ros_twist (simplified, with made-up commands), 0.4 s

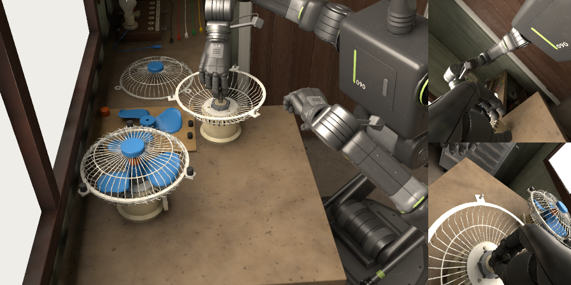R 454 -199 948, 1 1 -100, 58 81 1, 0, tips 15 46 122, 24 47 123, 5 49 121, -10 41 60, -22 41 54. L 364 38 987, -9 -50 -86, 35 79 -50, 25, tips 15 -27 125, 21 -67 125, 5 -66 126, -12 -68 121, -27 -69 109. Base. Camera 997 760 1698, -37 -67 -64, -87 48 -1

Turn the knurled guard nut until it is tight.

right_twist: {linear: {x: -0.002, y: -0.004, z: 0.001}, angular: {x: 0.00, y: 0.00, z: 0.00}}
right_gripper: {position: 0.000}
right_thumb: {thumb_x: 0.000, thumb_y: 0.007, thumb_z: -0.009}
right_index: {index_x: -0.003, index_y: -0.007, index_z: -0.004}
right_middle: {middle_x: 0.002, middle_y: -0.006, middle_z: -0.003}
right_ring: {ring_x: -0.002, ring_y: 0.002, ring_z: -0.004}
right_little: {little_x: 0.002, little_y: 0.000, little_z: -0.002}
left_twist: {linear: {x: 0.001, y: 0.000, z: 0.000}, angular: {x: 0.00, y: 0.00, z: 0.00}}
left_gripper: {position: 0.025}
left_thumb: {thumb_x: 0.000, thumb_y: 0.000, thumb_z: 0.000}
left_index: {index_x: 0.000, index_y: 0.000, index_z: 0.000}
left_middle: {middle_x: 0.000, middle_y: 0.000, middle_z: 0.000}
left_ring: {ring_x: 0.000, ring_y: 0.000, ring_z: 0.000}
left_little: {little_x: 0.000, little_y: 0.000, little_z: 0.000}
cmd_vel: {linear: {x: 0.000, y: 0.000}, angular: {z: 0.000}}
